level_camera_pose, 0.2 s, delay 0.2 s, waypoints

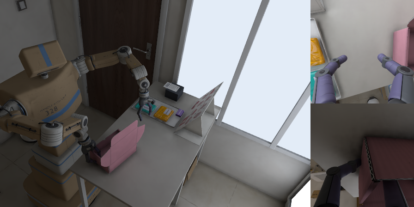R -224 1278 883, 35 92 -16, 59 -8 81, 2, tips 0 -7 142, 0 11 146. L 51 1158 1166, 13 96 -25, -63 -11 -77, 69, tips 0 43 146, 0 -42 147. Base. Camera 1297, 7 66 74, 100 -10 0
R444820471535592484559492581002t500500500i500500500 L513790542513596475437489423069t500500500i500500500 B500500500

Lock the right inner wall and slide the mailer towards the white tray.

R443820470534593484559492581000t500525484i500458470 L512789541513596475437488423069i500499500 B508514508
